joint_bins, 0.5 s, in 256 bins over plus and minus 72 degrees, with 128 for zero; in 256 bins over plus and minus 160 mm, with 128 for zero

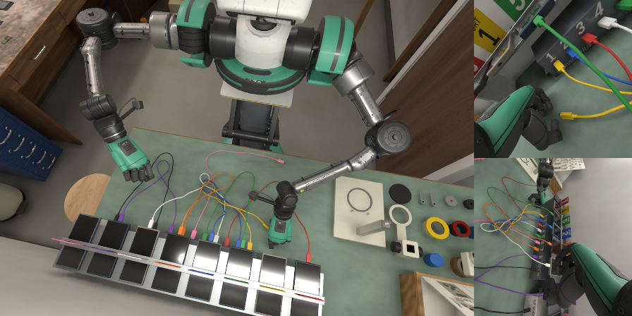R joints 115 85 -104 118 99 -51 -41, 483 -287 234, 35 -16 -92, 42 91 1, 15, tips 17 26 106, 18 68 108, 6 43 74, -10 40 66, -22 39 60. L joints 73 46 -92 101 36 -63 69, 530 159 -1, -6 8 -100, -100 0 6, 12, tips 17 -28 106, 17 -66 108, 7 -44 74, -10 -41 65, -21 -39 60. Torso joints 264. Base. Camera 671 56 909, -41 -9 -91, -20 98 0

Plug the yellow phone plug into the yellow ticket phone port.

128 128 128 128 128 128 128 39 128 128 128 128 128 128 128 128 128 128 128 128 128 128 128 130 131 130 133 131 128 122 32 128 128 128 128 128 127 128 128 128 128 128 128 128 128 128 128 128 128 128
